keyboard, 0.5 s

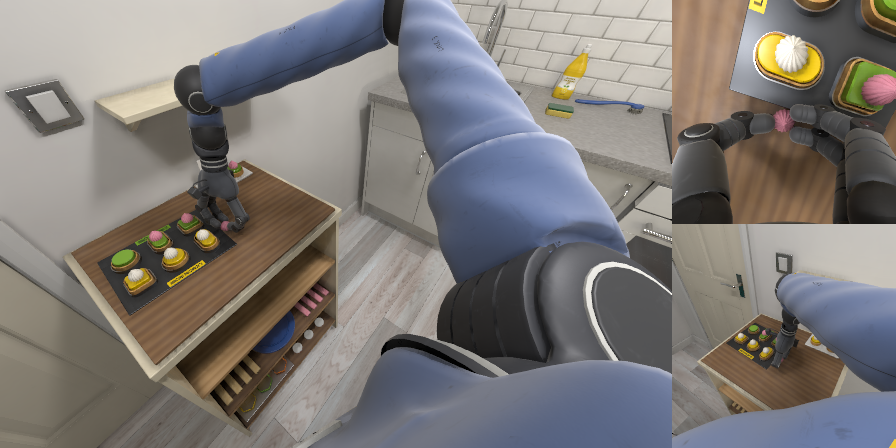R -310 545 529, -9 98 -17, -89 0 45, 17, tips 0 -22 159, 15 16 160, -15 18 161. Base. Camera 563, 0 71 70, 100 0 0

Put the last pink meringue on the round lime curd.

> a5 r29 s3 x3 thumb 0 3 0 index 0 3 0 middle 0 -4 0
